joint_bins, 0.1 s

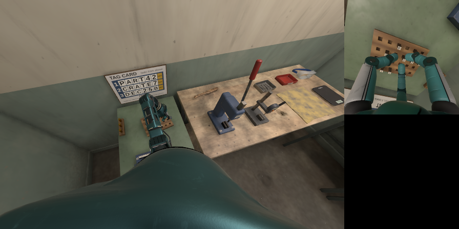R joints -26 29 75 -38 -104 -100, 504 146 125, -8 4 -100, -42 91 7, 20, tips 0 -18 152, 16 9 152, -16 9 153. Torso joints 827. Base. Camera 100 9 858, 53 7 -84, 12 -99 0

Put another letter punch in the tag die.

132 139 108 133 122 153 34 128 128 128 128 128 128 128 128 128 128 128 128 128
